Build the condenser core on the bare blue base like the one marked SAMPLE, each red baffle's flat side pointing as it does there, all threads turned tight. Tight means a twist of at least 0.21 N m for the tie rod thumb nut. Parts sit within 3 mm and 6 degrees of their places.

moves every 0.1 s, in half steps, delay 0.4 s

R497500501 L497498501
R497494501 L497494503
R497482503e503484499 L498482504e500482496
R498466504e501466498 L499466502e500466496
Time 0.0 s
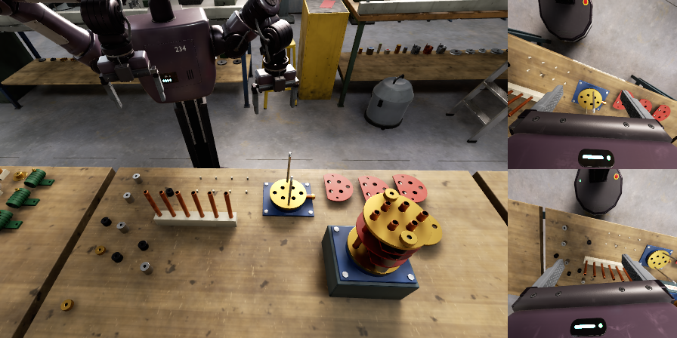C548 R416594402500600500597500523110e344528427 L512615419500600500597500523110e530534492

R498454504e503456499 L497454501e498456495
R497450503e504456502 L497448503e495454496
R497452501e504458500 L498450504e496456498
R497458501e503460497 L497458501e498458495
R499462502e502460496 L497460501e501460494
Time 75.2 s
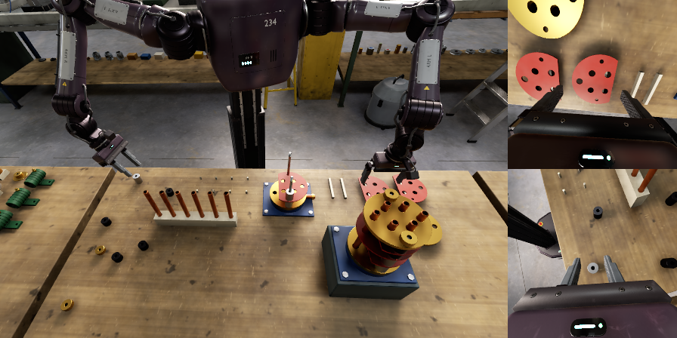C548 R380666402548586486473500404044e372544455 L602669383500600507400500504110e618561439

hold
hold
hold
hold
R504498502
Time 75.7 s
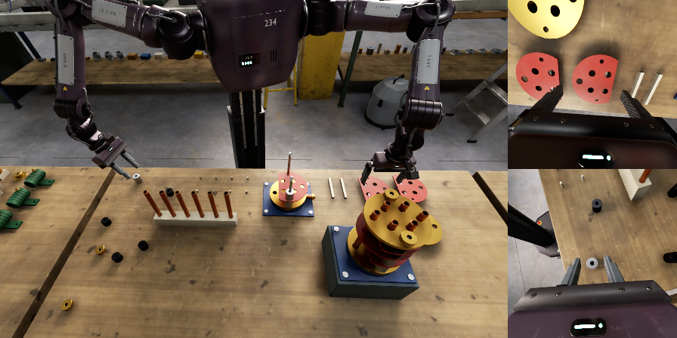C548 R379669403548586486472500404044e371543451 L602669383500600507400500504110e618561439

R505498503
hold
hold
hold
R501506503
R503516504499500502500e496506482
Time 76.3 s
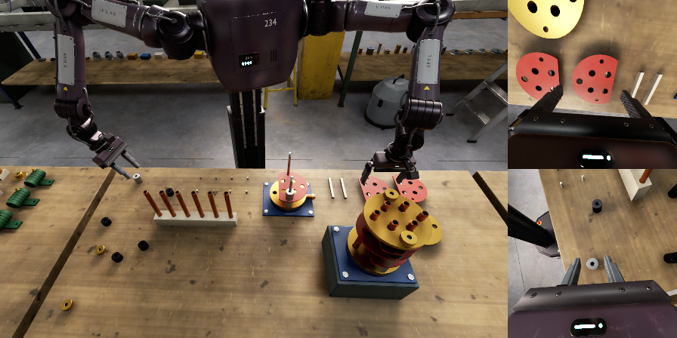C548 R379669403548586486472500404044e371543451 L602669383500600507400500504110e618561439

R504526502e494506468
R501532503e493512465
R501530503e493516469
R501526503e495514475
R501522503e496512478
R501516503e498510478
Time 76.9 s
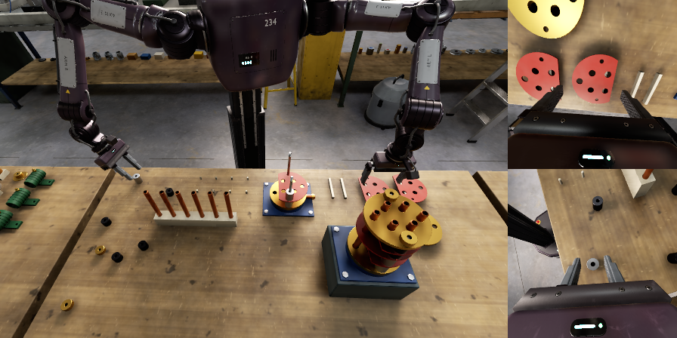C548 R380672403548587486472500404044e370544447 L602669383500600507400500504110e618561439

R501508503e498508490
Re499504497
hold
R501498503500500500460
R501498503500500500460
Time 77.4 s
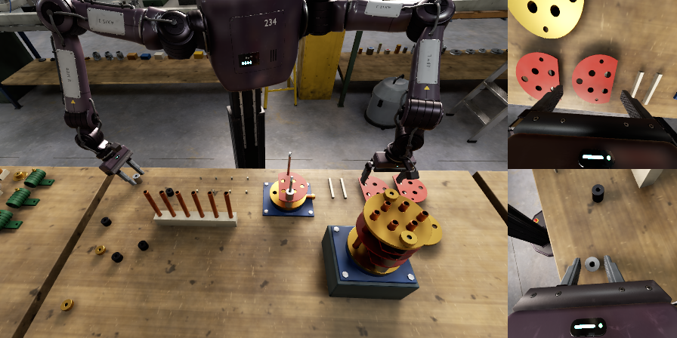C548 R380679403548587486472500404044e369548440 L602669383500600507400500504110e618561439

R501498503500500500460
hold
hold
R502498501500500500468
hold
hold
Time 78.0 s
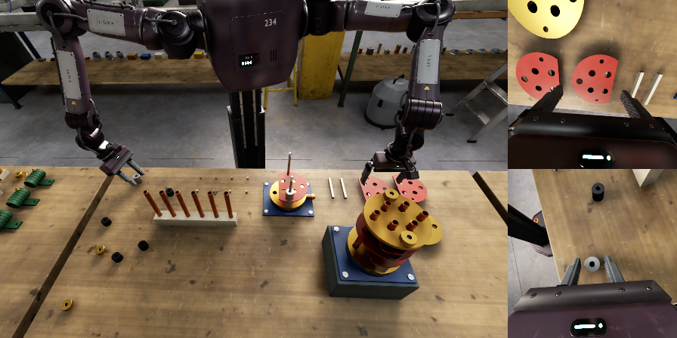C548 R380680403548587486472500404044e369548440 L602669383500600507400500504110e618561439

hold
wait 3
R501488503
R504476502
R513462498500498500500
R529452492500496500500
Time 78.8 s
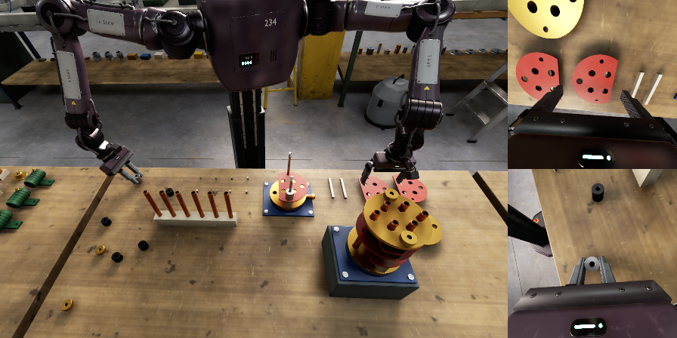C548 R380680403548587486472500404024e369548440 L602669383500600507400500504110e618561439

R554456483500492500500
R577466470500488500500
R590470466500484500500e502496496
R593470465500484500500e499502497
R595468464498486499500e498508490
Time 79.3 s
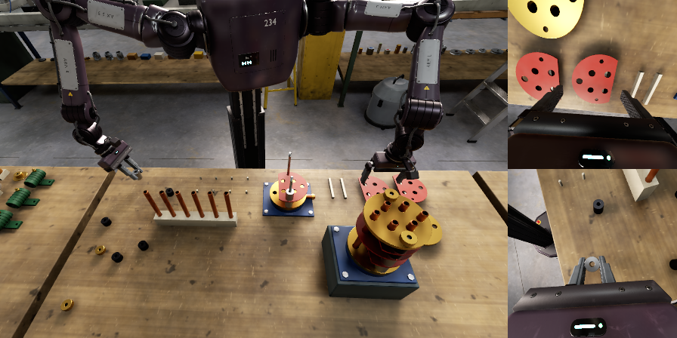C548 R384671402548587487474500404024e371542443 L602669383500600507400500504110e618561439

R595468464499484497500e495512484
R595468464500484500500e494520477
R596468462500486500500e492528471
R595468464500486500500
R595468468498484499500
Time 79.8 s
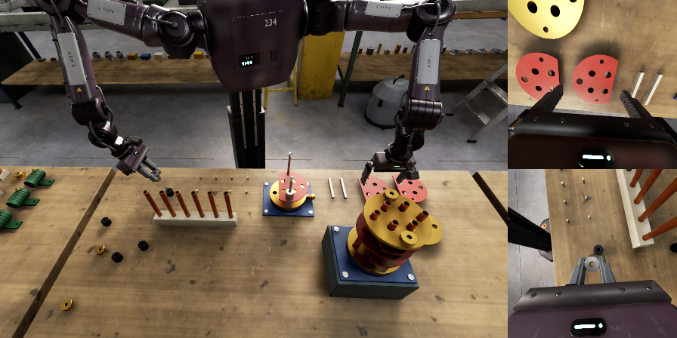C548 R409663391549587494488500401024e371540443 L602669383500600507400500504110e618561439

R598468476499484497500
R600466482501484498500
R600466486500484500500
R601468492500484500500
R602468499500484500500
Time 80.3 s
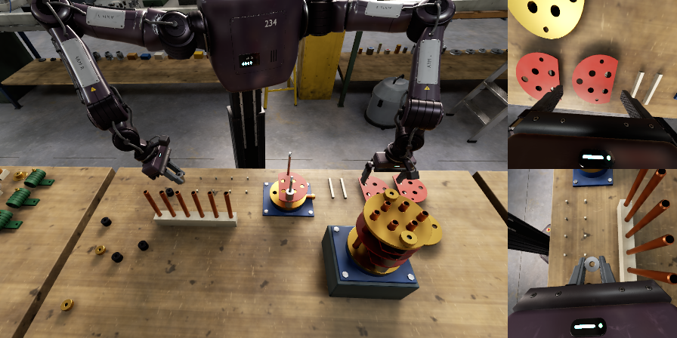C548 R435654381550587501503500400024e369547434 L602669383500600507400500504110e618561439

R603466506500484500500
R602466512500486500500
R601468519500486500500e546556411
R600468520498484499500
R599468522498484499500
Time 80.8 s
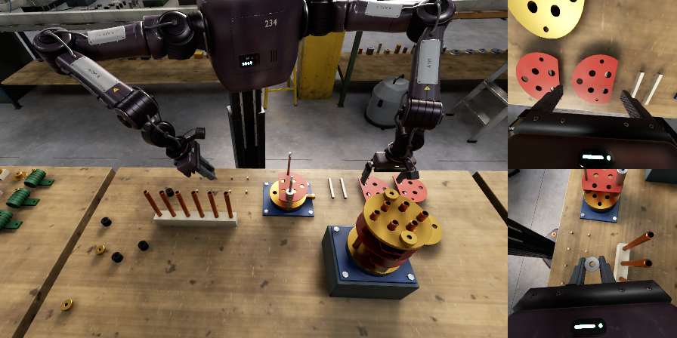C548 R463646379549587509518500402024e371562417 L602669383500600507400500504110e618561439

R600470525501486498500
R600468525501486498500
R600468525500484500500e602502416
R598468524500484500500e606476422
R590470522500486500500e598474438
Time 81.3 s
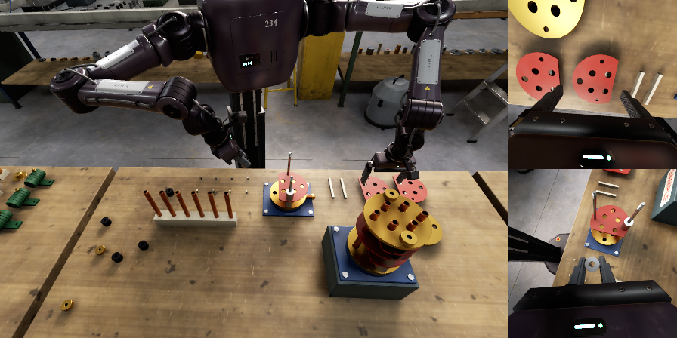C548 R491637383547587516532500405024e384577393 L602669383500600507400500504110e618561439

R577476522500488500500e587478455
R555490515499492497500e559476472
R533502510499494497500e537486485
R513508505
R501508503
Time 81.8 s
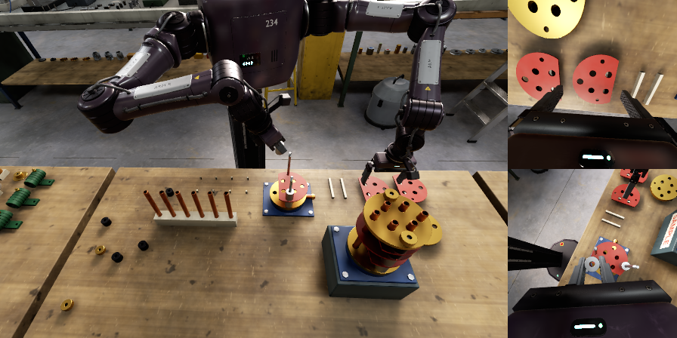C548 R517629389544587523545501411024e411577372 L603669383500600507400500504110e618561439

R496506500
hold
R499502502
hold
hold
